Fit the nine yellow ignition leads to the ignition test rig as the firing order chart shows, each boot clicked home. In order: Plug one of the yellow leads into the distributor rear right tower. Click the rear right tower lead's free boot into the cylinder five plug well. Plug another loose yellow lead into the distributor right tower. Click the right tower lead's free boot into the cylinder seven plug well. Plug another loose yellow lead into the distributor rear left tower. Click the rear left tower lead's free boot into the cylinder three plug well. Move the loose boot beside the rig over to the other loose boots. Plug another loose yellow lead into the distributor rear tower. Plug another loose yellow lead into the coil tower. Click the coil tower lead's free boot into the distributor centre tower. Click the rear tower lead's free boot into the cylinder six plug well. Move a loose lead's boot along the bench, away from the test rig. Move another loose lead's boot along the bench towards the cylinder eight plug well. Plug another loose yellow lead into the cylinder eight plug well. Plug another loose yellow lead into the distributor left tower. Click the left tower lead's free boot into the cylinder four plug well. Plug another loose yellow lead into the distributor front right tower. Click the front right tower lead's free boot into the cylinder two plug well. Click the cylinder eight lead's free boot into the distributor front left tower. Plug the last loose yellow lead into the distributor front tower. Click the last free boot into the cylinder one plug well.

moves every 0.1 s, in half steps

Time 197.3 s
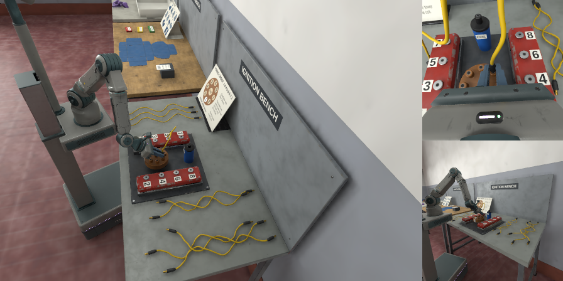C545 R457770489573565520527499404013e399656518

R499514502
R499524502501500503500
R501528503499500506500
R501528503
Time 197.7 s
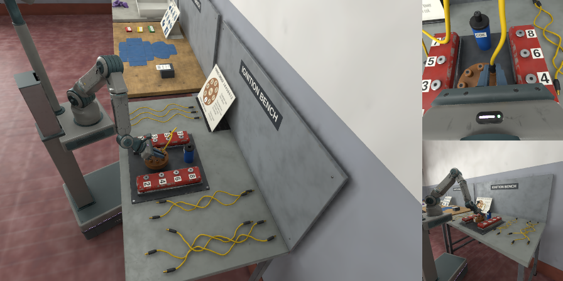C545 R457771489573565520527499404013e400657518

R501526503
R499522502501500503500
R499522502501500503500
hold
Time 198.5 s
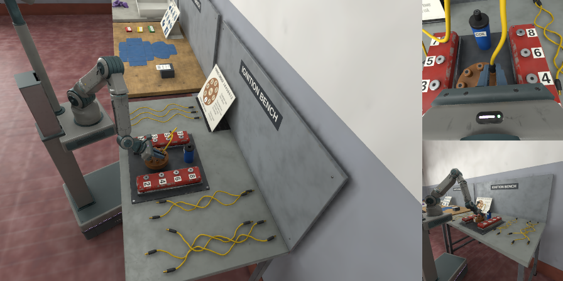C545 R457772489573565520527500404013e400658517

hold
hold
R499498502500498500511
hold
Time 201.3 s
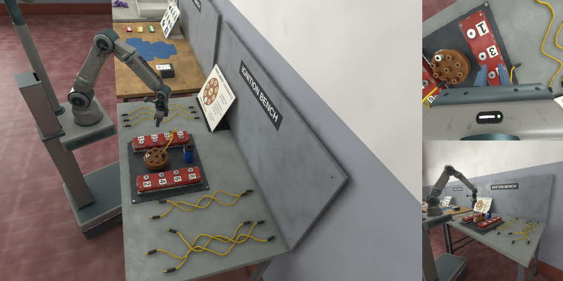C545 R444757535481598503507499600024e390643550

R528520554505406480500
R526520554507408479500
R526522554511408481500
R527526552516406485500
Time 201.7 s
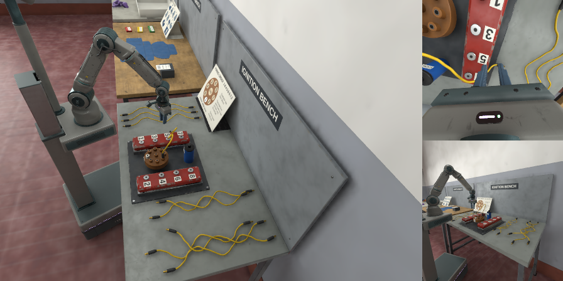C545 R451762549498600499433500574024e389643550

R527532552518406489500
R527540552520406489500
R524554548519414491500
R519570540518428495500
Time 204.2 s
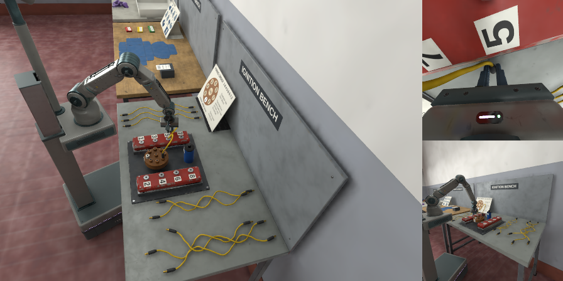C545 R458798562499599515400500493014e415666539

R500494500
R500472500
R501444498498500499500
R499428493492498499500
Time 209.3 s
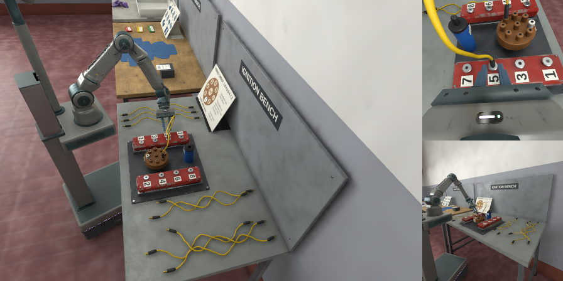C545 R457769539519566427403500475024e399657582

R473446560517556501500
R467450564527578499500
R468460560530588496500
R474470552530592492500
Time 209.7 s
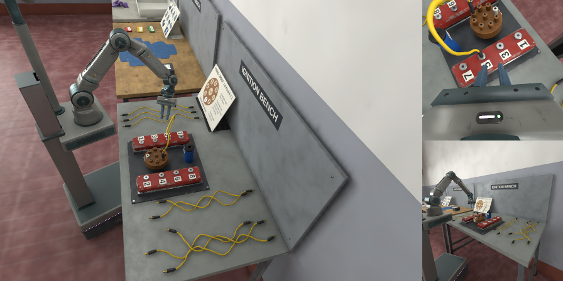C545 R451758552484578439404502526024e397653576

R477474547528592486500
R476476542525594483500
R477476540523594479500
R478480538518592475500
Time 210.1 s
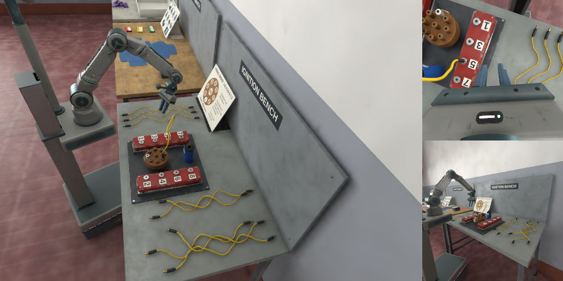C545 R446754561465589469436501577024e396650569

R475484537513592471500
R470486532510594469500
R468488532503592469500
R465492528496592470500
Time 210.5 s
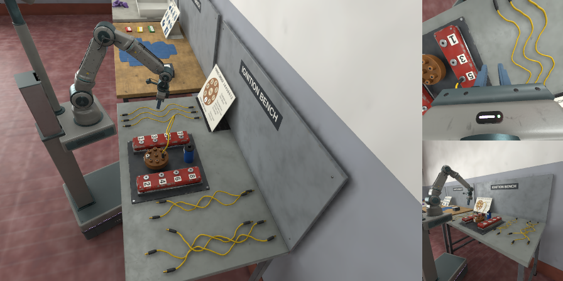C545 R441750568476597499500501600024e382640565

R460498526492590470500
R458502520488588473500
R455506517486584478500
R454510514482580481500
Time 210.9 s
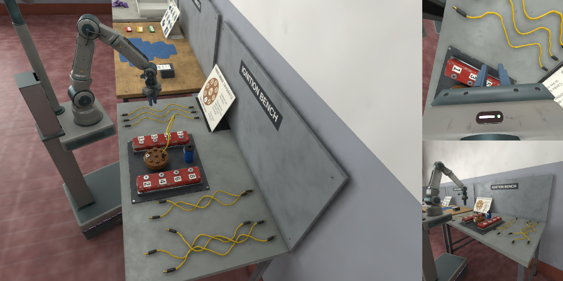C545 R432750574498600500563501578024e366634565

R450514513479580484500
R448516509478580486500
R442522507474584490500
R437528504472590494500
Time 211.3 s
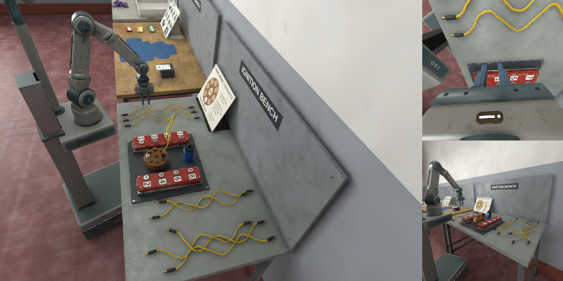C545 R421754576505598483596500529024e359633570

R431534502470592499500
R428538498470592504500
R427542496472592509500
R428546494474592514500
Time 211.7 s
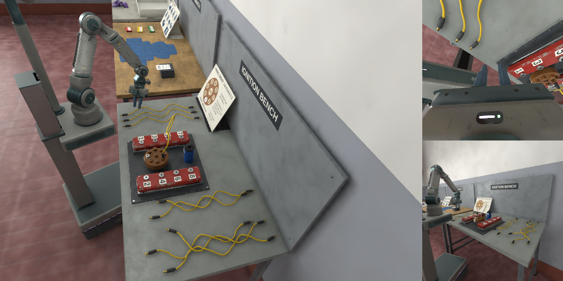C545 R403763576481591463588500453024e363640587

R429554492476592520500
R429562492481590522500e580560552
R442572493488576521500e591566537
R457580494492560518500e594574530
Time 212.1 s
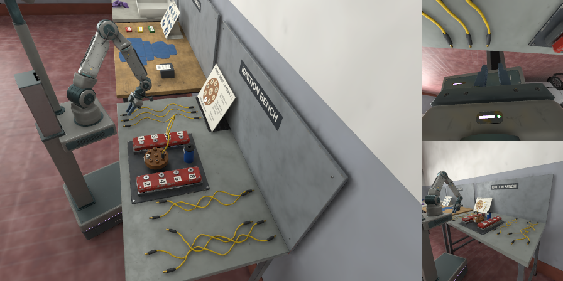C545 R389776575446580474542499409024e379653599

R476576496497536512500
R492560499
R498532499
R500512500501500498500
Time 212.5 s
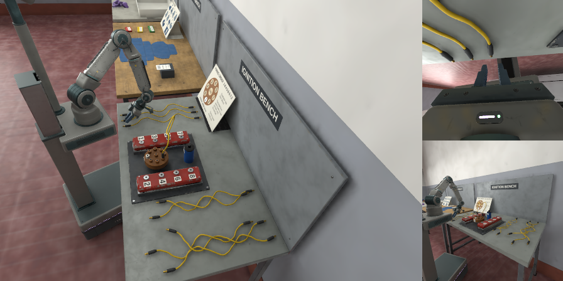C545 R386789574438576482528499404024e391664603

hold
hold
R499520502499500502500
R497540503498500504500
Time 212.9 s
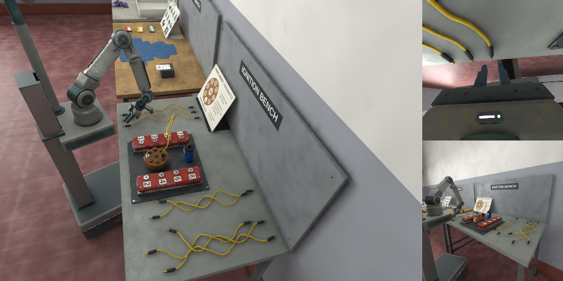C545 R386791574438576482527499404024e392666604

R498544504
R501536503501502503500
R500528500
R500524500500500500500
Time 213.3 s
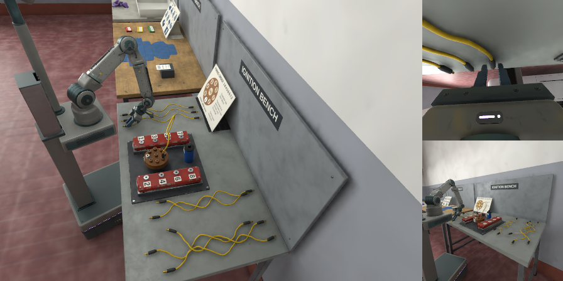C545 R386799575436575482527500404024e397674606

R500514500
R500506500
hold
hold
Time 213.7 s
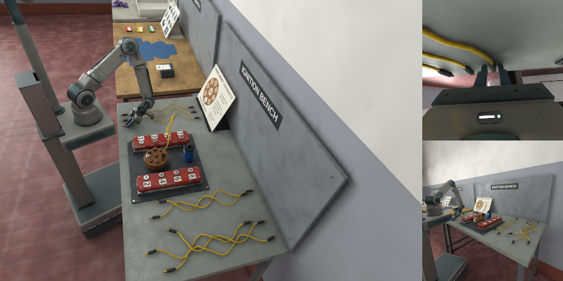C545 R386800575436575482527500404024e398675607

R498502499500500500476
hold
hold
hold
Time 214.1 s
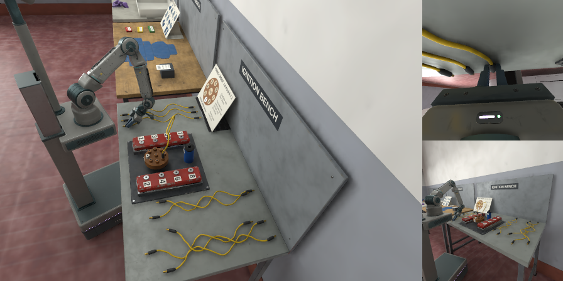C545 R386800575436575482527500404013e398675607

R500486500
R501460498
R503436493499498497500
R507426485500496496500
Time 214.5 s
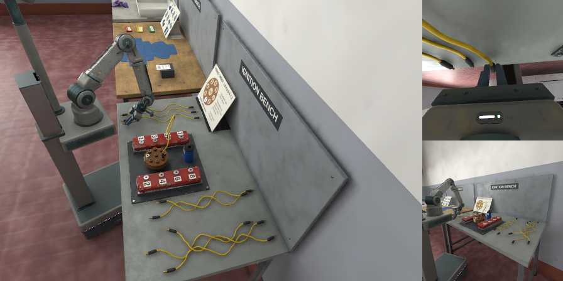C545 R386795575436575482527500404013e393668605

R514424465502492490500
R528424434506484483500
R539428410510476478500
R546436400512470475500
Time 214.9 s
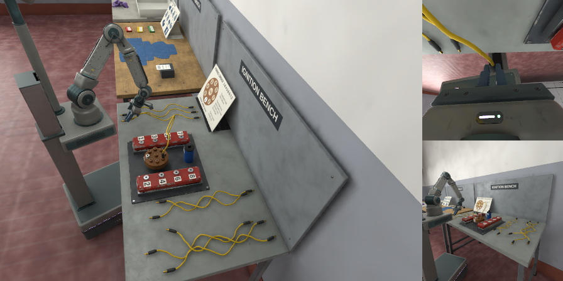C545 R391776562449583480538500407013e383651593

R548444394512468473500e455432409
R549450393513468471500e457440401
R550456391516470470500e457448397
R552458390520472470500
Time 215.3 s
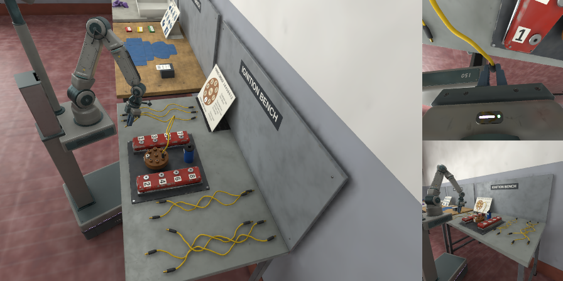C545 R401766539473594481558500418013e373638572

R554460391523476469500
R554464391526482468500
R553468397528492467500
R552472405531500466500
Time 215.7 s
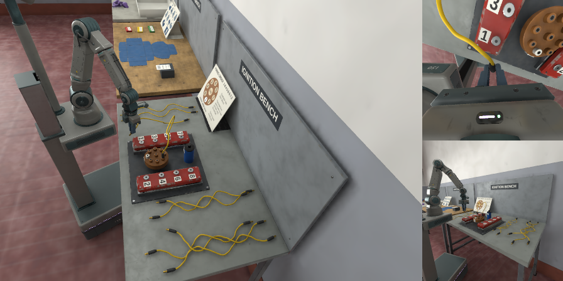C545 R413758516498600498567500426013e368633552

R552474409533506462500
R558478412536520455500e538516436
R567480412538532449500
R579492417537542442500
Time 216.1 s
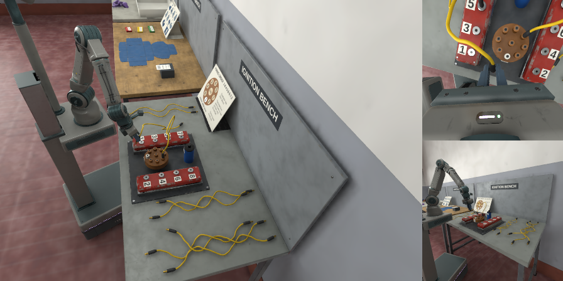C545 R425752497531593521556500417013e375636537

R588504423533550436500
R586522440526544444500
R578540463516530459500
R563550487508516477500
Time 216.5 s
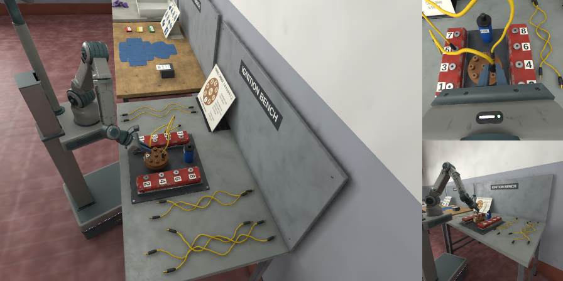C545 R443756483570568522529500404013e387646520

R547550504502506490500
R526534510
R509514509
R502502505
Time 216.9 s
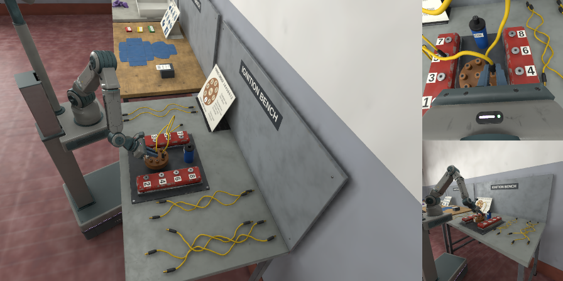C545 R450763483574565520527499404013e394652517

hold
hold
hold
R499512502503500499500
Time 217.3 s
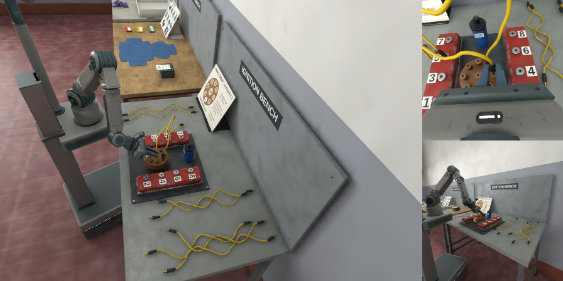C545 R450763483573565520527500404013e394652517

R499524502
R500524500501500498500
R498518499
R498516499
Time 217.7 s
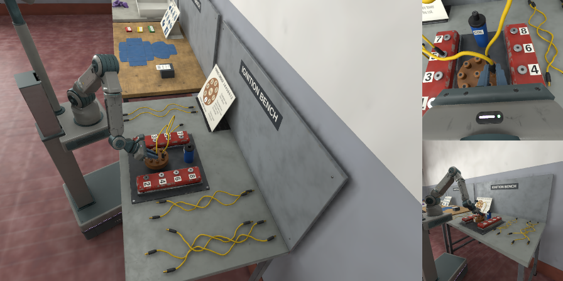C545 R450768483574564521527500404013e396655515

R500516500
R500510500
hold
hold
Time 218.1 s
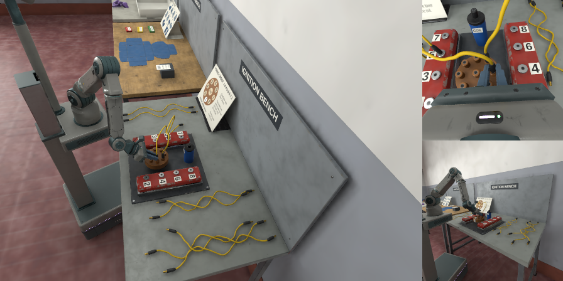C545 R450770483575563521527500404013e397657514

R499514502
R499524502498500504500
R501528503499500506500
R501530503
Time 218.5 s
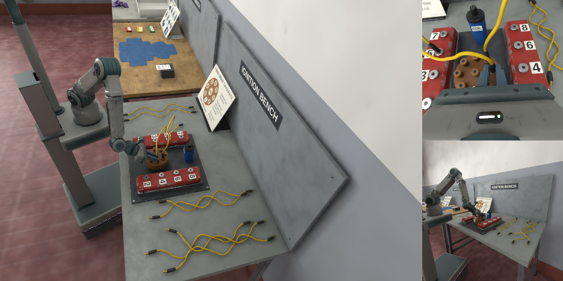C545 R450772483574564520527499404013e399658513

R501524503
R499524502501500503500
hold
hold
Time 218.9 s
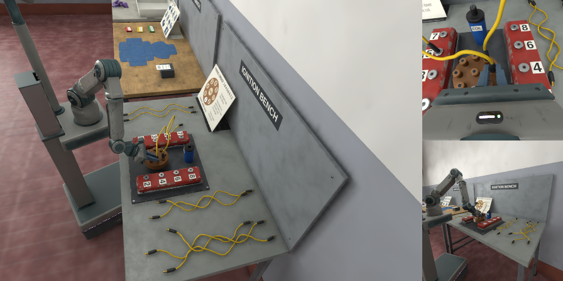C545 R450773483576562521527500404014e399660512

R499522502
hold
R499520502
R499510502
R499500502
R499498502
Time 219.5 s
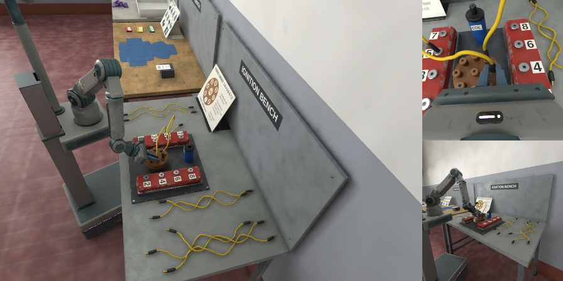C545 R450773483574564520527500404013e399659513

hold
hold
R499498502500500500511
hold
hold
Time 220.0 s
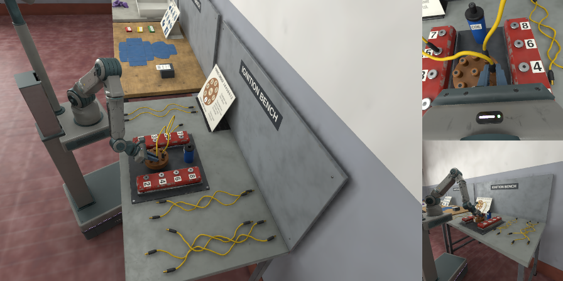C545 R450773483574565520526500404013e399658513

hold
hold
hold
R490488498
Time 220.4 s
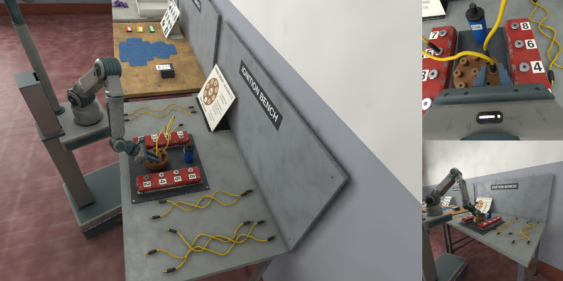C545 R450772483574564520527500404024e399658513

R473468492
R456452491500498500500
R446448498499492502500
R446454526497472507500
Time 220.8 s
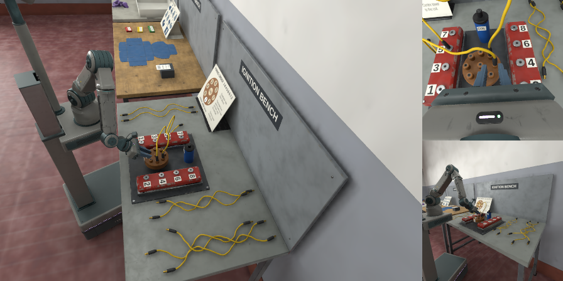C545 R440762483572565523531499405024e391651515

R445466567493442515500
R459480600488420521500
R480490616484410521500
R501498623478404519500
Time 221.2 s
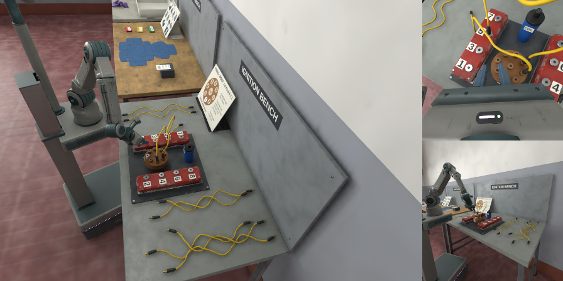C545 R433758505540577549579499438024e387645524

R512502624476402515500
R520502621473402512500
R523504618472404505500
R527504615471406500500
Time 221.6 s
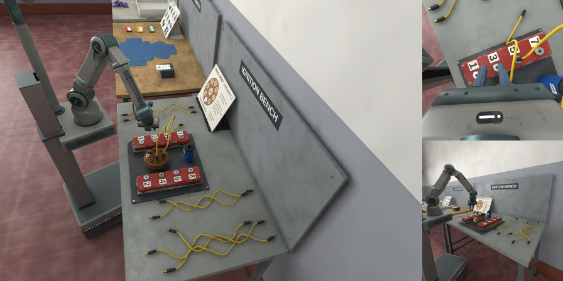C545 R437759530498589545600499507024e390644540

R528504612472406494500
R531504606475406488500
R533504601476406485500
R537506594478406481500
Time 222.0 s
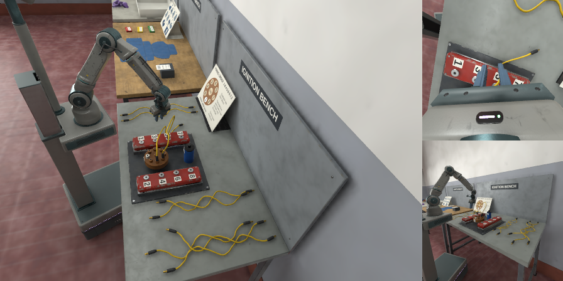C545 R444760553483597518570499571024e391644555

R539508588482406476500
R543508579488406473500
R547510572493408473500
R552516565498408471500
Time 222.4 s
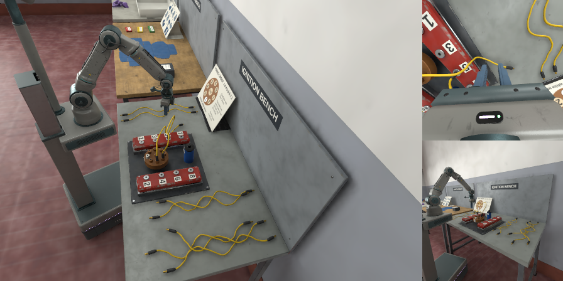C545 R453762568495600502515499599024e391645564

R557520559502406470500
R561528550507408470500
R566538543512408473500
R564554533515416476500
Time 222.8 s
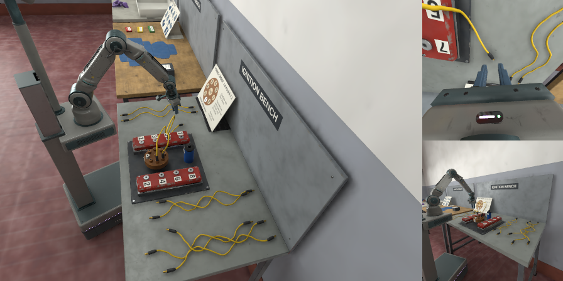C545 R468769581514598512440499580024e397649561

R554572520515432481500
R537576510512456488500
R516568503507480494500
R503548499
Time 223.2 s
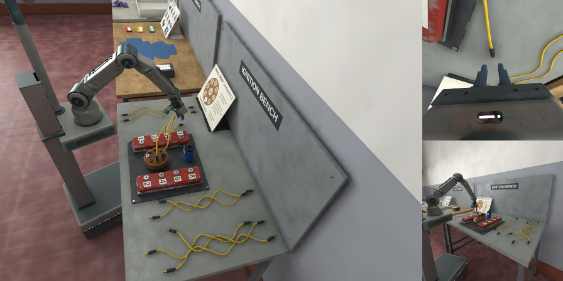C545 R475784583516596522419500559024e411661550

R498522499
hold
hold
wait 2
R501524498500498500500
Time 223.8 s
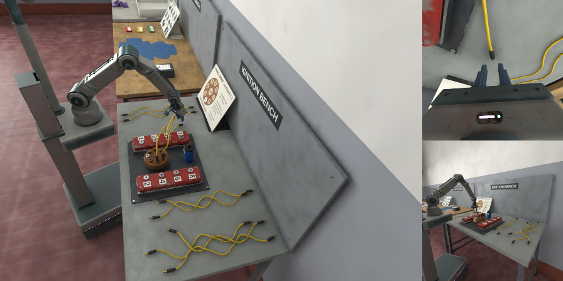C545 R474786583517596523420500560024e412662550

R501546498502496501500
R500552500
R498542499501498498500
R497534501
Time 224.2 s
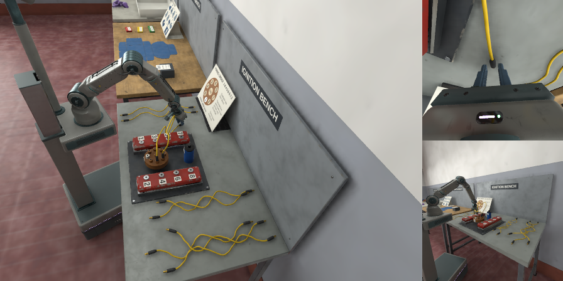C545 R475795583516596524419499558024e418669548

R500528500
R500518500
hold
hold
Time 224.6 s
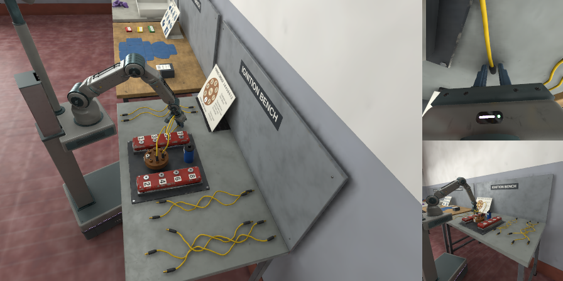C545 R474800583516596524418500558024e419671548

hold
R502500501500500500476
hold
hold
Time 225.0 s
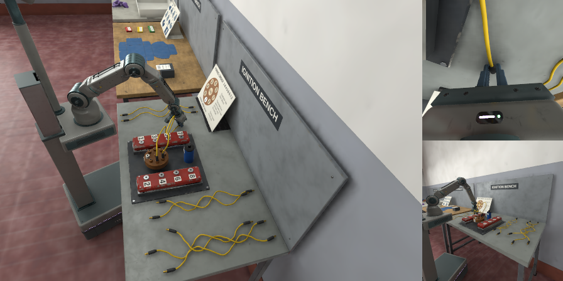C545 R474800583517596524418500558013e420672548

hold
R498496499
R501474498
R501448498
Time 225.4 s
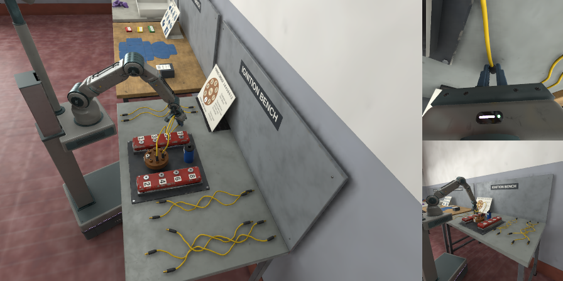C545 R475796583517596524418500558013e418670548

R500436496497496503500
R500432489490490507500
R502424472476478513500
R502418452460464521500
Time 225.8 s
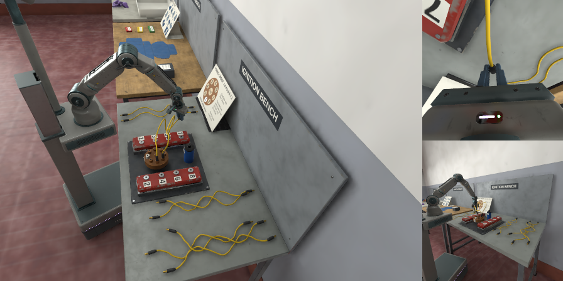C545 R474780578507599513412500547013e412661552

R503422435445454525500
R506432424435448523500
R507442417428446518500
R507452413425446510500
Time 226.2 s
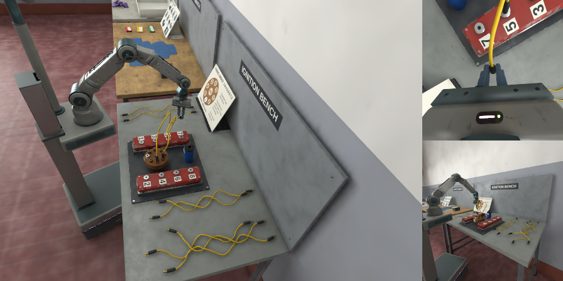C545 R476766562496594466401500511013e409660564

R509468407425446501500
R511482404429446496500
R513504414445458495500
R513526429464472492500
